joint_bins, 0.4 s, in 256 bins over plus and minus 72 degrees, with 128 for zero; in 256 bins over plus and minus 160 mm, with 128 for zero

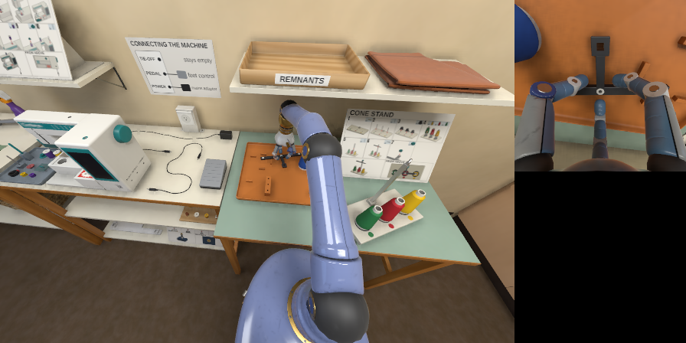R joints -5 60 12 50 -10 72 -61, 673 108 827, -1 1 -100, 26 97 0, 40, tips 0 -28 147, 24 14 146, -25 14 146. Torso joints 448. Base. Camera 17 160 1469, 64 7 -77, 11 -99 0

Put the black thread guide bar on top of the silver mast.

128 129 128 128 128 127 128 62 128 131 128 125 127 128 130 127 128 128 128 128 128
